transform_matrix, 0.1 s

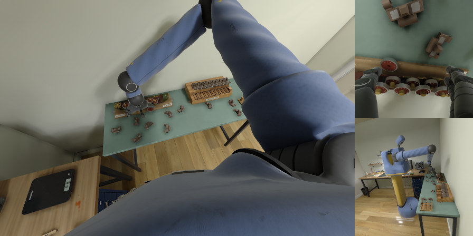R 680 92 854, 44 10 -89, -12 99 5, 152, tips 0 -91 176, 15 90 178, -15 89 178. Base. Head -16 57. Camera 124 -22 1528, 52 -15 -84, -27 -96 0
matrix: -0.891 -0.120 0.437 0.680 -0.084 0.991 0.100 0.092 -0.446 0.052 -0.894 0.854; gripper: 0.152; thumb: 0.000 -0.091 0.176; index: 0.015 0.090 0.178; middle: -0.015 0.089 0.178
base: 0.000 0.000 0.000
head: -0.278 0.995

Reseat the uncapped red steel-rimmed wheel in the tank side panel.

matrix: -0.891 -0.121 0.437 0.680 -0.085 0.991 0.101 0.096 -0.445 0.053 -0.894 0.853; thumb: 0.000 -0.090 0.177
